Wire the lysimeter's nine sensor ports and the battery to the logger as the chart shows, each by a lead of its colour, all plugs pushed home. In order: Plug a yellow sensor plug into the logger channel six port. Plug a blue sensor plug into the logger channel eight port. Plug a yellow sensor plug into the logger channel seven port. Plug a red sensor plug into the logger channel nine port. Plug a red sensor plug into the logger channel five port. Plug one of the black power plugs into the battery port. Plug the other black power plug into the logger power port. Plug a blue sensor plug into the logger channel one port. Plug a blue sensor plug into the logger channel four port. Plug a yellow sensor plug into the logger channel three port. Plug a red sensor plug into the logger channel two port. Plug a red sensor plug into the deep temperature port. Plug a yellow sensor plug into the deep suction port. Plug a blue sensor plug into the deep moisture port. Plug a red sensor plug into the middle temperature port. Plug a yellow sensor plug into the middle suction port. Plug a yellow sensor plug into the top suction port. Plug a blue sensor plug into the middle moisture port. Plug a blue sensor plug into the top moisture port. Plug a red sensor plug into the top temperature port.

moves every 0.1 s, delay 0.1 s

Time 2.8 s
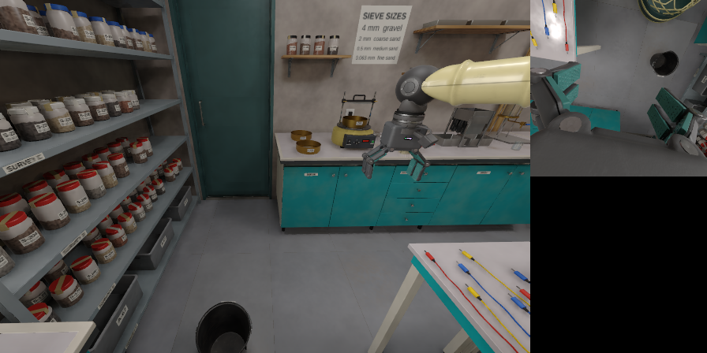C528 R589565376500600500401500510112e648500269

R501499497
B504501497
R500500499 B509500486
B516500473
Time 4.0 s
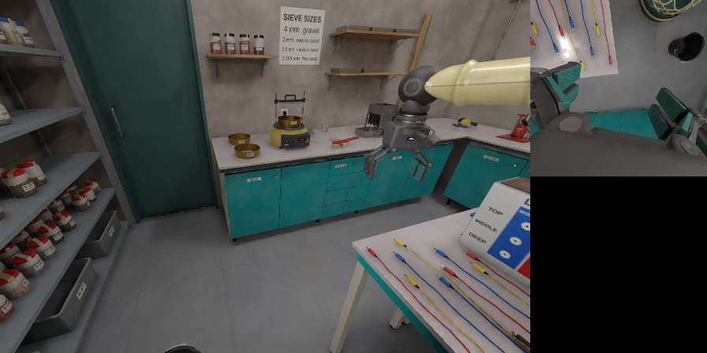C528 R590565375500600501401499510112e647501272

B552496420
B550496423
B547496428
B543497435
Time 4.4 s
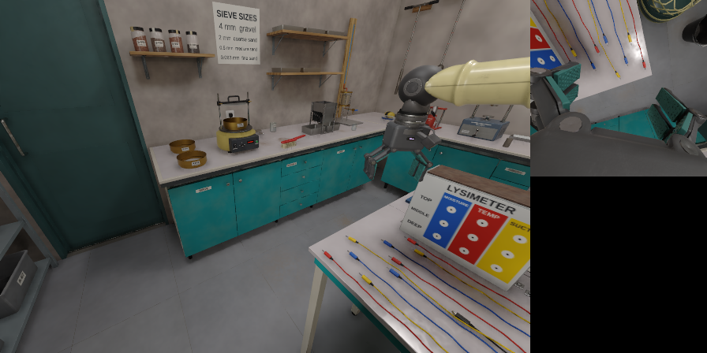C528 R590565375499600501401499510112e647501271

B538497443
B532498451
R498499499 B526498463
B519498473
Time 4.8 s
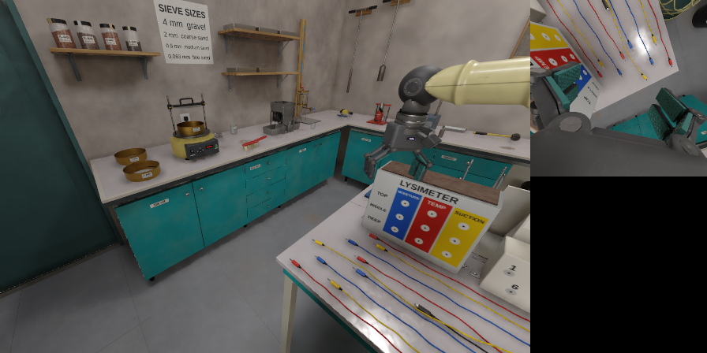C528 R590565375499600501401499510112e648501271

B511499484
R497499500 B503499494
B496499492
B489499480
